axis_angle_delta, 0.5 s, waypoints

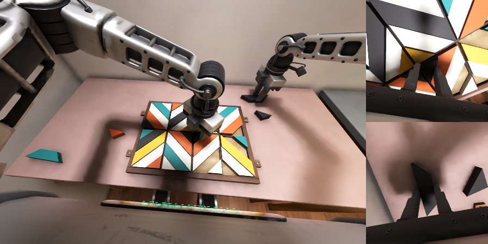R 549 -303 31, 0 0 -100, -100 -8 0, 30. L 326 -33 50, 0 0 -100, -72 -70 0, 29. Base. Head 4 55. Camera 112 5 414, 57 4 -82, 7 -100 0

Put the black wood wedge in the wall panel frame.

right position: 0.0 0.0 -0.1; gripper: 0.0
left position: 0.1 0.1 -0.7; rotation: -0.62 -0.71 0.34 0.1; gripper: 4.4
base: 0.0 0.0 0.0
head: 0.0 -0.1
